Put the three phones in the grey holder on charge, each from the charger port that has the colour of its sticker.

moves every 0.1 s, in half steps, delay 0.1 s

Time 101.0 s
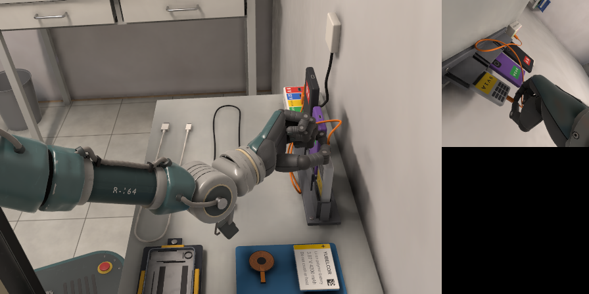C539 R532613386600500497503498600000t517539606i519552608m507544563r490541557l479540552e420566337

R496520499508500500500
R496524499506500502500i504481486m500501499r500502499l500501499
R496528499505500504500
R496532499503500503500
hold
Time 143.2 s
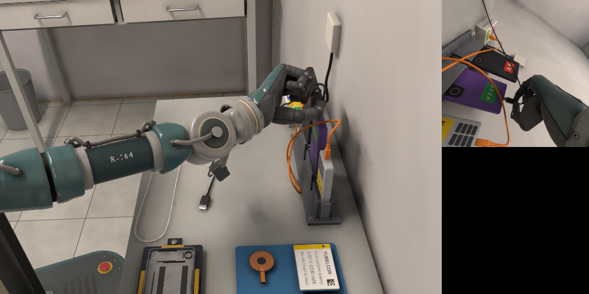C539 R532606404600510497505479598000t515540607i519552609m507545563r489543555l478542551e409589350

hold
hold
hold
R498496501
hold
hold
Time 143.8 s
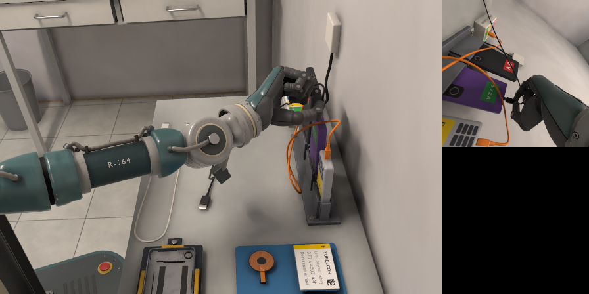C539 R532606404600508496505479598000t515540607i519552609m507545563r489543555l478542551e409590350

hold
R496498505
R494498507
hold
hold
R498498501
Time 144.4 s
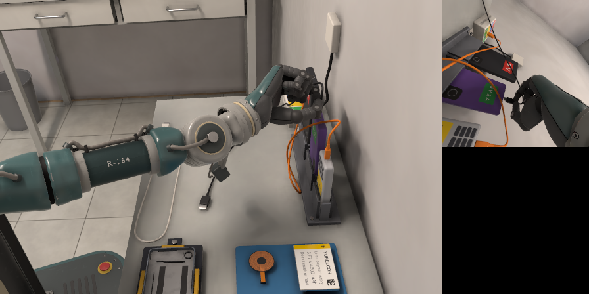C539 R532606404600508496505479598000t515540607i519552609m507545563r489543555l478542551e409590351

hold
hold
R498500501
hold
R498502501
R498502501
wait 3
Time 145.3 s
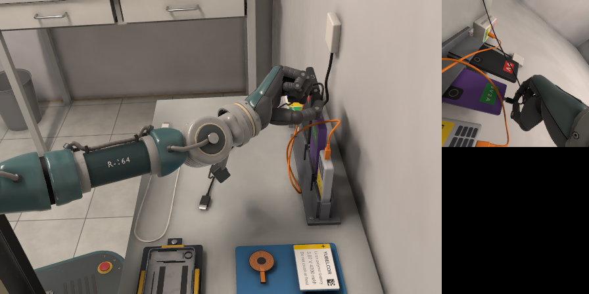C539 R532606404600508496505479598000t515540607i519552609m507545563r489543555l478542551e409590351

R498498501
hold
R499496502
hold
R498498501
R498502501
R498502501
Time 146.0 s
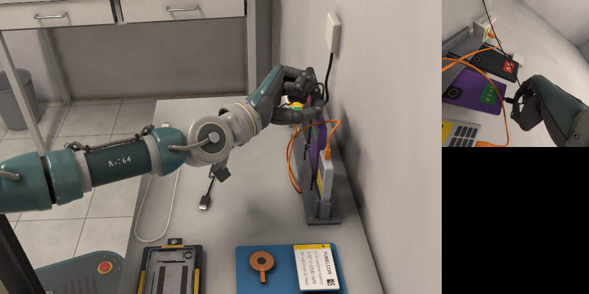C539 R532606404600508496505479598000t515540607i519552609m507545563r489543555l478542551e409590351

R498502501
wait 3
R498500501
R498498501
R500496500
hold
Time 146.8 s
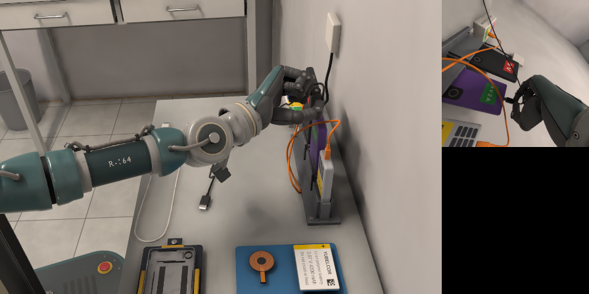C539 R533606404600509496505479598000t515540607i519552609m507545563r489543555l478542551e409590351

R499498502
R498502501
R498504501
R498504501
R498504501
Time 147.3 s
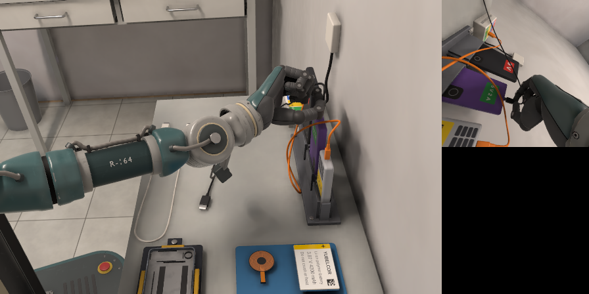C539 R533606404600508496505479598000t515540607i519552609m507545563r489543555l478542551e410590351

hold
R498504501
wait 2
R498500501
R498498501
hold
R497498503
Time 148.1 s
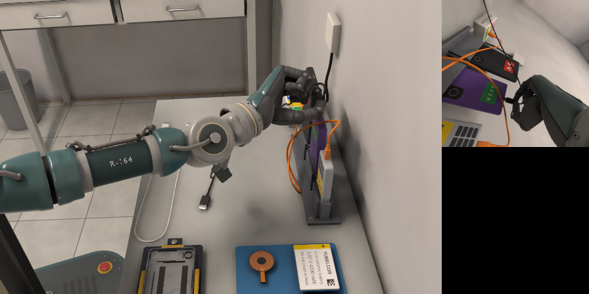C539 R533606404600509496505479598000t515540607i519552609m507545563r489543555l478542551e410590351

hold
hold
hold
R498498501
R498496501
hold
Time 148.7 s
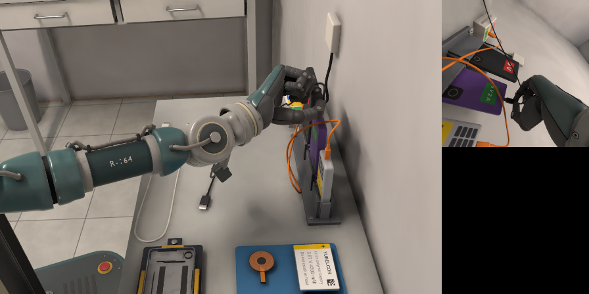C539 R533606404600509496505479598000t515540607i519552609m507545563r489543555l478542551e410590351

hold
hold
R495498503
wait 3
R497500503
R498502501
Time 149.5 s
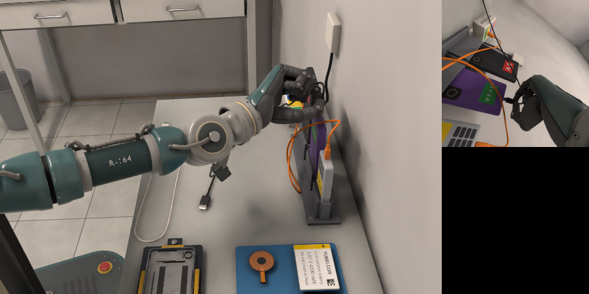C539 R533606405600508496505479598000t515540607i519552609m507545563r489543555l478542551e409590351

R498502501
R498504501
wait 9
R496500501
hold
R498500499
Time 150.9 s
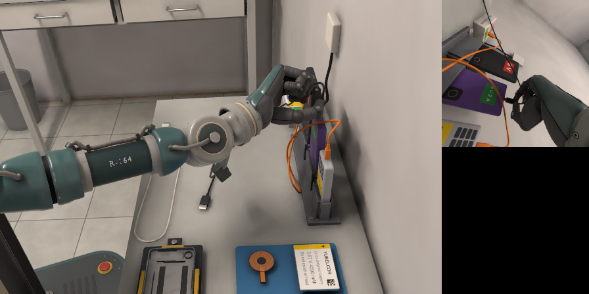C539 R532606405600508496505479598000t515540607i519552609m507545563r489543555l478542551e409590351

hold
hold
R496500499
hold
hold
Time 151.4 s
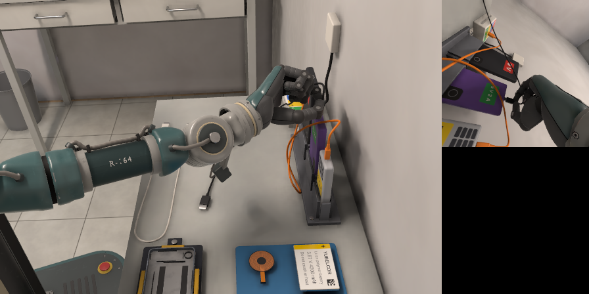C539 R533606405600508496505479598000t515540607i519552609m507545563r489543555l478542551e409590351

hold
hold
hold
hold
hold
hold
hold
R498498499
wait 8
R496502501
hold
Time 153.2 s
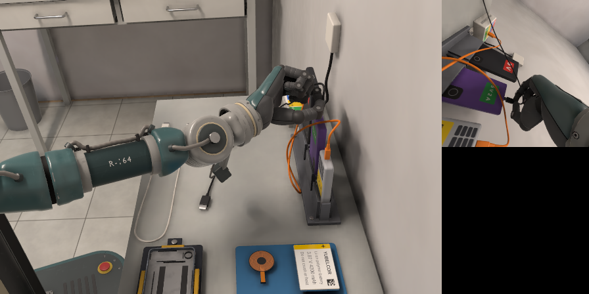C539 R533606404600508496505479598000t515540607i519552609m507545563r489543555l478542551e409590351

R498504501
hold
hold
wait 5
R496500501
R496498501
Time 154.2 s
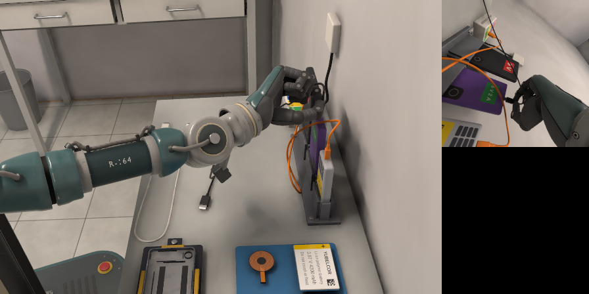C539 R532606404600508496505479598000t515540607i519552609m507545563r489543555l478542551e409590351

hold
R496496501
hold
hold
hold
hold
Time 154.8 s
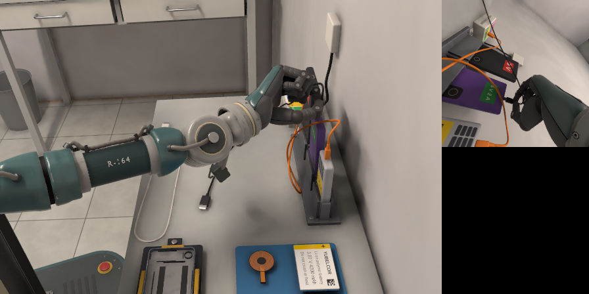C539 R532606404600508496505479598000t515540607i519552609m507545563r489543555l478542551e409590350

hold
hold
hold
R497500503
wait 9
R498502501
R498504501
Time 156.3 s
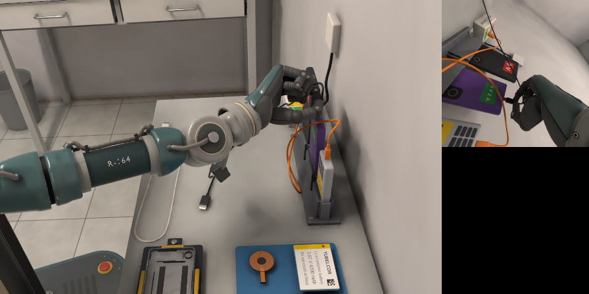C539 R532606404600508496505479598000t515540607i519552609m507545563r489543555l478542551e409590351

R497506503
R498506501
R498506501
R498506501500500500500
hold
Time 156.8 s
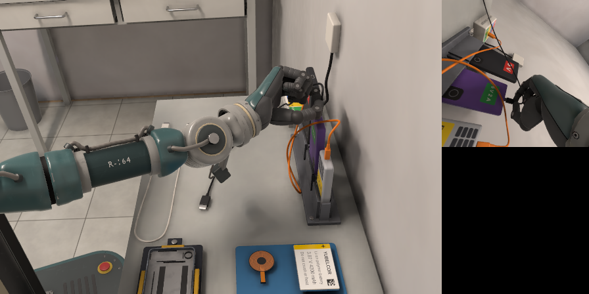C539 R532606405600508496505479598000t515540607i519552609m507545563r489543555l478542551e409590351

hold
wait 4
R496508499
R497510497
R497512497
R499514498
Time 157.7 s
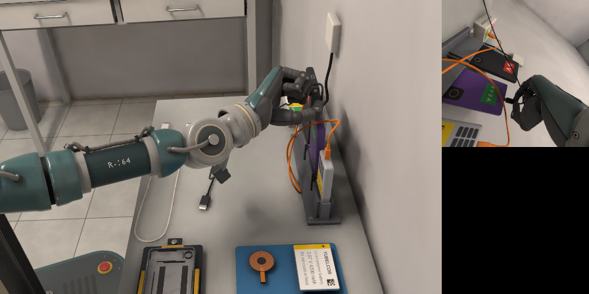C539 R532606404600508497505479598000t515540607i519552609m507545563r489543555l478542551e409590351

R499516498
R497518497
hold
hold
R499518498
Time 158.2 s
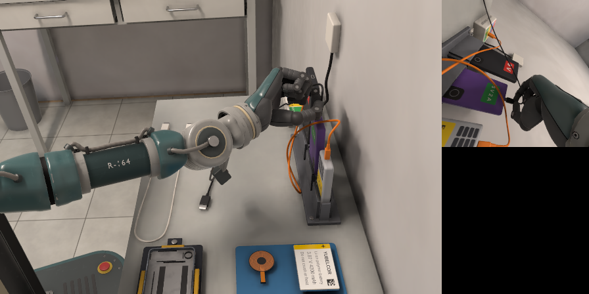C539 R532606404600507497505478598000t515540607i519552609m507545563r489543555l478542551e409591351

hold
hold
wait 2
R498512499
R498508501
R498502501
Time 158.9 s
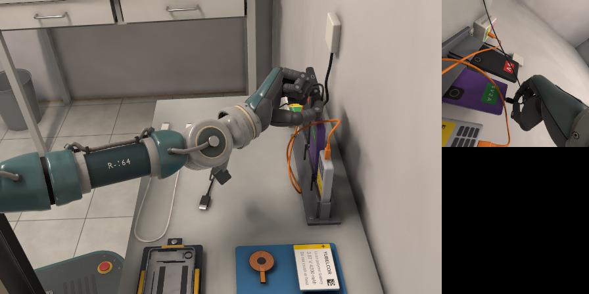C539 R532606404600508497505478597000t515540607i519552609m507545563r489543555l478542551e409590351

R498498501
R498494501
R498492501
hold
R497496503
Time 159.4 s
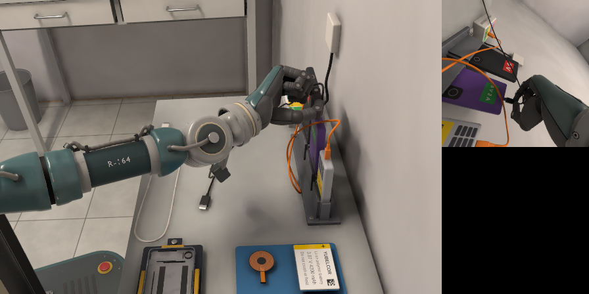C539 R532606404600509496505479598000t515540607i519552609m507545563r489543555l478542551e409590350

hold
hold
R498498501
hold
hold
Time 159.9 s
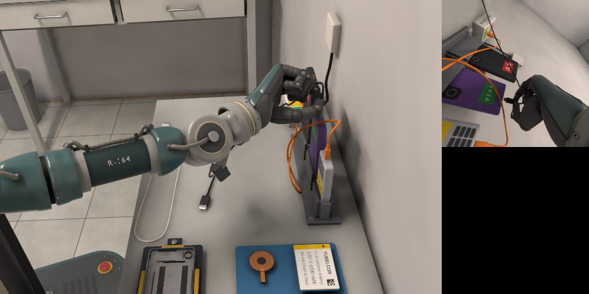C539 R532605404600508496505479598000t515540607i519552609m507545563r489543555l478542551e409590351

hold
hold
R495500503
R495502503
R498504501
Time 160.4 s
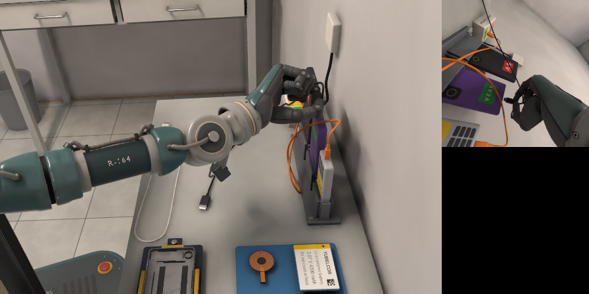C539 R532606405600508496505479598000t515540607i519552609m507545563r489543555l478542551e409590351

R498504499
R498502501
R498504501
R498506499
R498508499
hold
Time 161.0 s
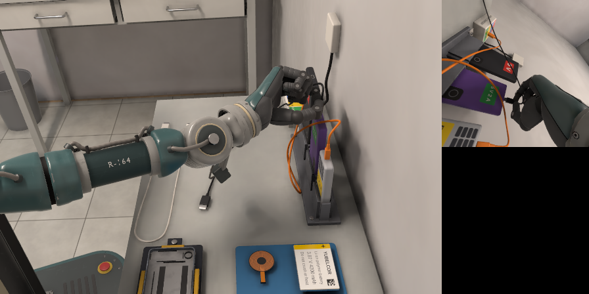C539 R532606404600508497505479598000t515540607i519552609m507545563r489543555l478542551e409590351

hold
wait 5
R498504501
R498500501
R498496501
hold
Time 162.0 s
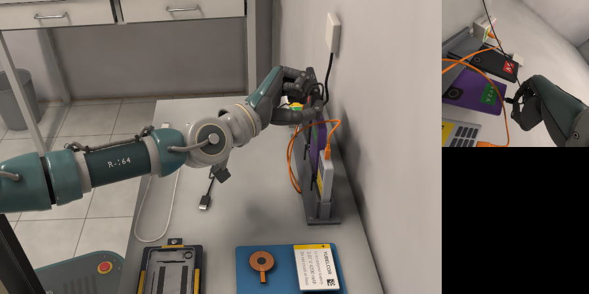C539 R532606404600508496505479598000t515540607i519552609m507545563r489543555l478542551e409590351

R498496501
R499496502
R499498502
R498502501
R498504501
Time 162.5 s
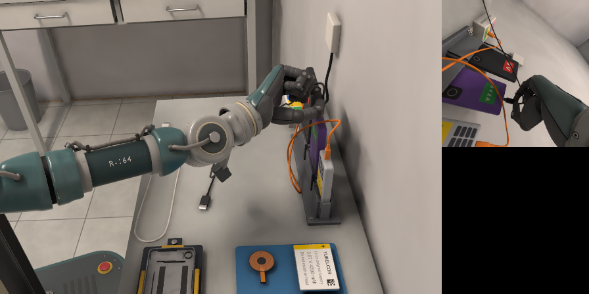C539 R533606404600508496505479598000t515540607i519552609m507545563r489543555l478542551e409590351

R498506501
R498508501
R498508499
hold
hold
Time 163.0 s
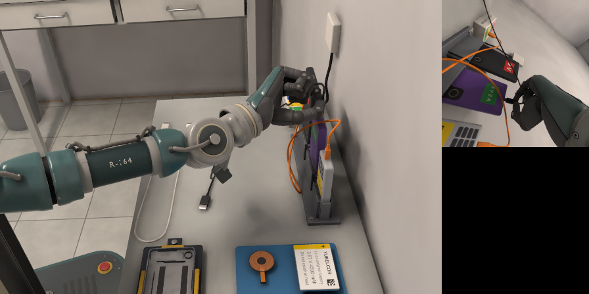C539 R533606404600508497505479598000t515540607i519552609m507545563r489543555l478542551e410590351

hold
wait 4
R496510499
R496514499
R497516497
R499518498
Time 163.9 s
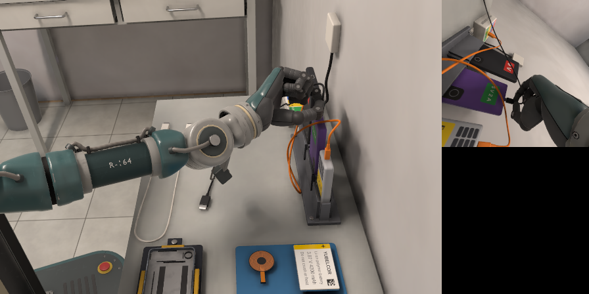C539 R532606404600507497505478598000t514540607i519552609m507545563r489543555l478542551e409591351

R499520498
R499522498
R497522497
hold
hold
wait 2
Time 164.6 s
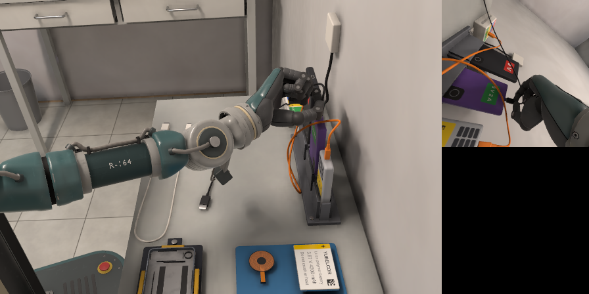C539 R532606404600507497505478597000t514540607i519552609m507545563r489543555l478542551e410591352

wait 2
R498516499
R498510499
R498506499506502502500
R499504498512504501500
R497504497515506500500e490516514
R496504499515506500500
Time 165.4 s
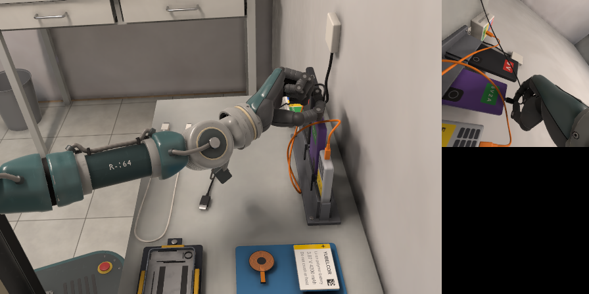C539 R533606404600508495507473596000t515540607i519552609m507545563r489543555l478542551e408593353

R496506499511502499500
R496510499
R498512499
R498516501499502502500
hold
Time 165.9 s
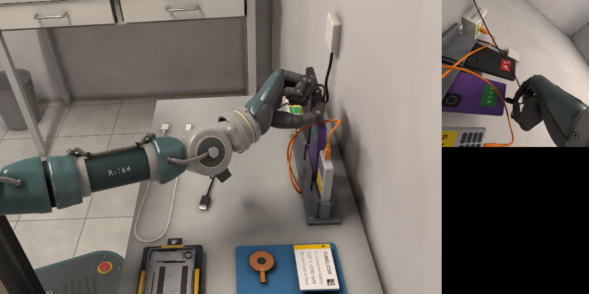C539 R533606403600507495507466594000t514540607i519552609m507545563r489543555l478542551e408594355

hold
hold
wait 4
R498518501499502502500
R498520501499506502500
R498522501
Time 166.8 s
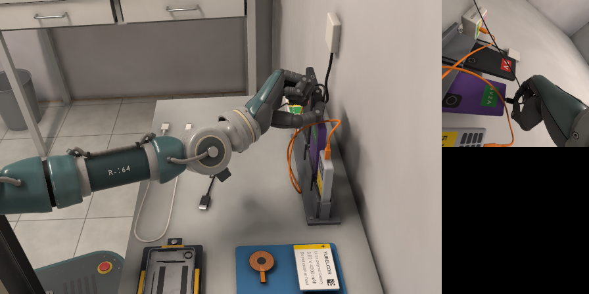C539 R533606403600507493509466594000t514540607i519552609m507545563r489543555l478542551e407596356

R498526501
R498528499
R498530499
R498534499
R498536499
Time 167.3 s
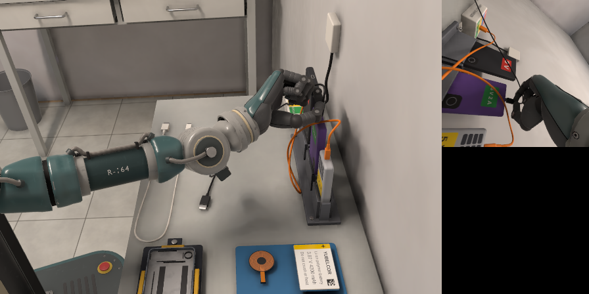C539 R533606403599506492510466593000t514541607i519553609m507545563r489543555l478542551e407596357

hold
Rt506518487
hold
hold
hold
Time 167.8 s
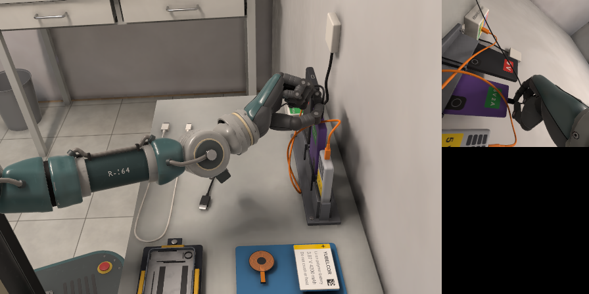C539 R532608404599507492510466593000t512541607i519553609m507545563r489543555l478542551e407597357

hold
hold
R498510499499500502500t507515489i504483487r500500501l500499501
R497500503500500500500t506505495i502493494m500499505r500498504l501498503
R497498503t505494499i499506498m499500507r500498508l501499505
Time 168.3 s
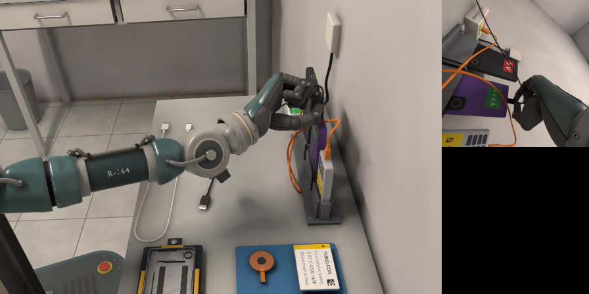C539 R532608404599507492510466593000t513541607i519553609m507545563r490543556l478542551e406597357

R493498502t504489502i498511499m499499509r500498508l501498505
R481498503t504487503i497512500m500499507l500499503
R470498504501498498500t504488503m500500502r500499503l500500502
R464494504501492496500t501496499i500502500m500500502r500500502l500500502
R460496503503482497500t500501498
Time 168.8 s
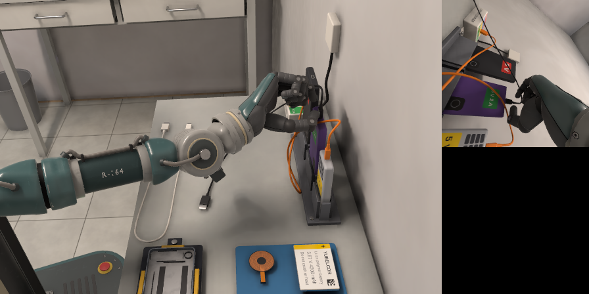C539 R528607404600506493509465593013t518527608i517565608m506544573r490540565l478540557e402596356

R458500501505468497500
R459508499507456496500t499502499i500499500l501500501
R462512496507448498500
R464512496504444499500
R466514495500444500500
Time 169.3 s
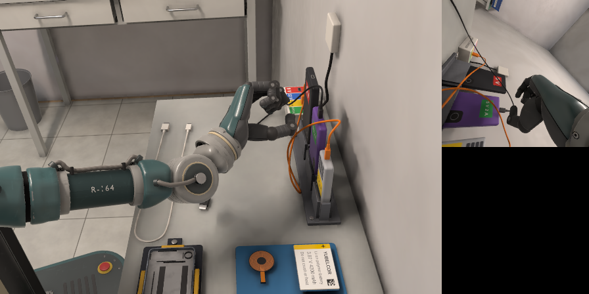C539 R518609405596503529475461588010t517529606i518565608m506544574r490541566l479540559e409582343

R468516495496444501500
R470516496491444504500
R470514496488446507500
R472516496483448508500
R472516496479448509500
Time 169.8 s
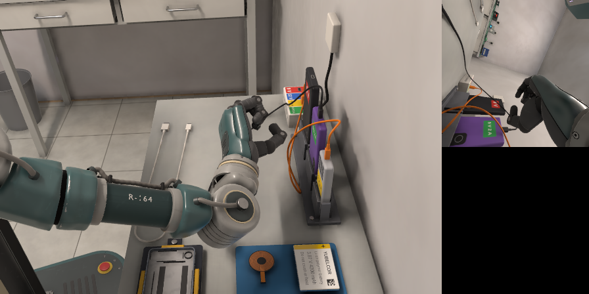C539 R509614405570510571436463568009t517530606i518564608m506544574r490541566l479540559e424575344

R474516497475450510500
R476514497472454511500
R476514497468456512500
R476514497466458511500
R478514498462460510500
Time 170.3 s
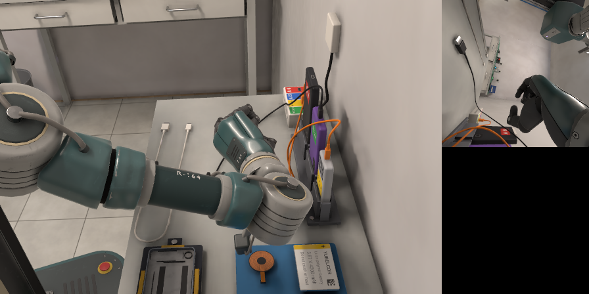C539 R501619404532535588415470543009t517530606i518564608m506544574r490541566l479540559e437571350

R477514500460464510500
R477514500456468509500
R477514500454470508500
R478514498452474508500
R479516500450476507500
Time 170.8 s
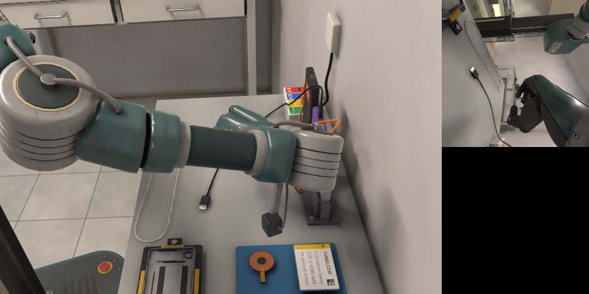C539 R495625403502569573407475526009t517530606i518564608m506544574r490541566l479540559e445566353

R479516500448480507500
R479516502447482504500
R479516502448486502500
R479518502448488502500
R479518502446492502500
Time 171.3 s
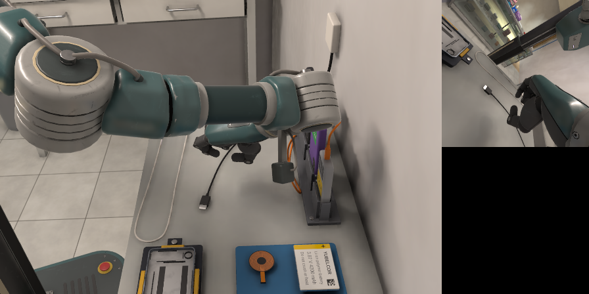C539 R489631401489594532404482520009t517530606i518564608m506544574r490541566l479540559e449563356

R481520503446494500500
R482522503447494498500
R483524502445496497500
R482524503447498496500
R487526503454500494500
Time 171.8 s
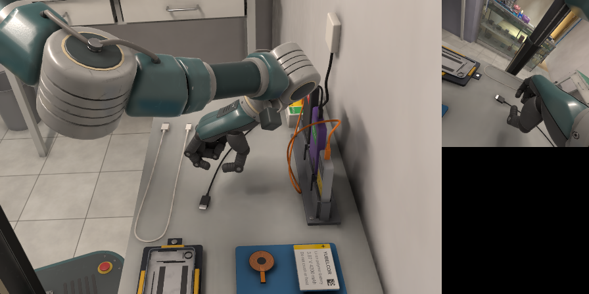C539 R485637399490598481402494521009t517530606i518564608m506544574r490541566l479540559e454565363

R487532501470500496500
R490534499486500498500
R492522500
hold
R498500501
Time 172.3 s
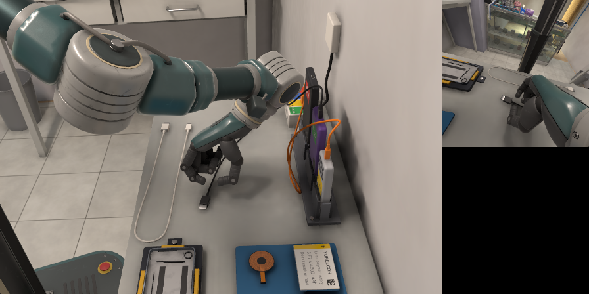C539 R483644398492593463402500522009t517530606i518564608m506544574r490541566l479540559e455568367

hold
hold
R495502503500502500500
R491506504
R489508503500504500500
R491508502
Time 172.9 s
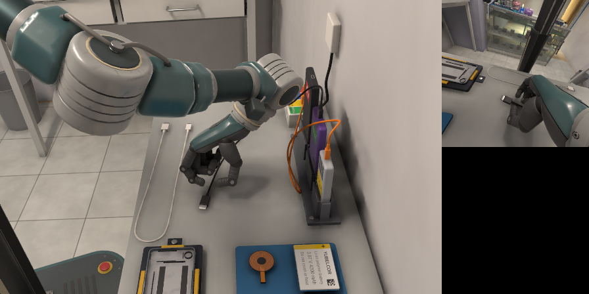C539 R482645398492593464403500523009t517530606i518564608m506544574r490541566l479540559e455568367

R491508502500502500500
R493508502500502500500
R493508502
R495508503
R498508501
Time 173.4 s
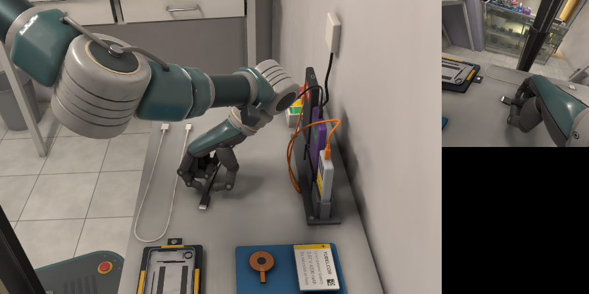C539 R481648399491593464403500525009t517530606i518564608m506544574r490541566l479540559e455570368

R498510501
R498510501
R498508501
R498506499
R498506499
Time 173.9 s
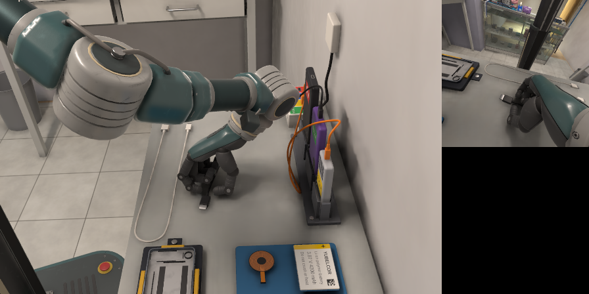C539 R481650399491593464403500525009t517530606i518564608m506544574r490541566l479540559e455571369

R498504501
R498502501
R498504501
R498498501
Rt500500501
hold
